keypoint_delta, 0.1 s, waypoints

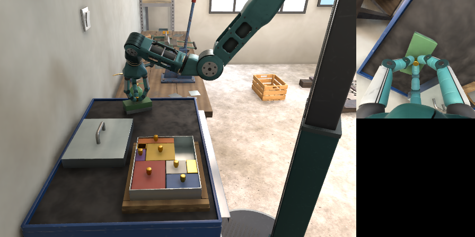R -166 467 996, 0 100 0, 30 0 -95, 9, tips 0 -12 152, 12 7 152, -11 6 152. Base. Camera 1485, 0 49 87, 100 0 0

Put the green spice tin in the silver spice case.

R513463476502499491500499509t500507497i491495495m508495495 B501500500
